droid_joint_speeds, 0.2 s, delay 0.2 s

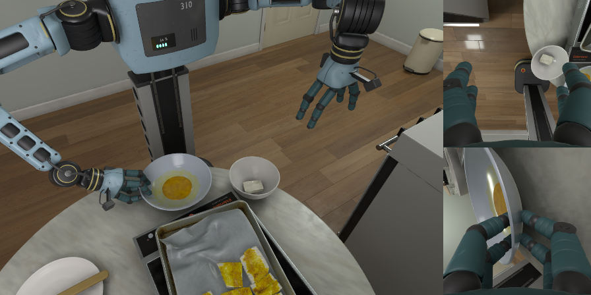R joints 72 85 -127 111 -15 29 -128, 318 -229 35, 20 79 -58, -15 -56 -81, 0, tips 19 -4 130, 19 10 129, -19 9 130, -19 -6 130. L joints 103 38 -92 82 -81 98 -46, 536 192 307, 0 0 -100, 0 -100 0, 112, tips 19 66 131, 19 -66 131, -19 -66 131, -19 66 131. Torso joints 704. Camera 868 -299 719, -60 36 -71, 51 86 0

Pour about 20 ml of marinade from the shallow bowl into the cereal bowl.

[-0.02, 0.00, 0.01, -0.01, 0.05, 0.02, -0.06, 1.00, 0.000, 0.000, 0.000, 0.000, 0.000, 0.000, 0.000, 0.000, 0.000, 0.000, 0.000, 0.000, 0.00, 0.00, 0.00, 0.00, 0.00, 0.00, 0.00, 0.00, 0.000, 0.000, 0.000, 0.000, 0.000, 0.000, 0.000, 0.000, 0.000, 0.000, 0.000, 0.000, 0.000]
